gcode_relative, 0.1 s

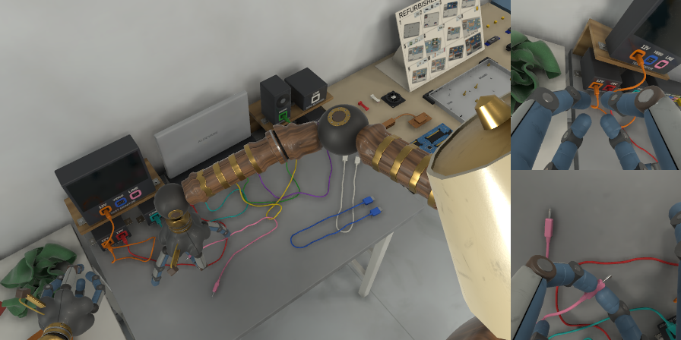R 674 184 64, 0 0 -100, 100 5 0, 5, tips 0 -11 163, 120 0 176, 0 13 163, -116 0 177. L 747 457 148, 81 -40 -44, 30 -37 88, 25, tips 0 23 179, 22 0 179, 0 -22 179, -22 0 179. Base. Camera 87 302 1184, 52 -31 -80, -56 -83 -5

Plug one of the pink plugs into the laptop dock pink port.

T1 G91 G1 X-0.2 Y-5.5 Z9.6 A0.2 B1.5 C-1.7 S0.0
T1 M100 (thumb) 0.0 2.0 -1.5
T1 M100 (index) 0.4 0.0 -0.9
T1 M100 (middle) 0.0 -3.0 -3.0
T2 G91 G1 X0.0 Y0.0 Z0.0 A0.0 B0.0 C0.0 S24.8
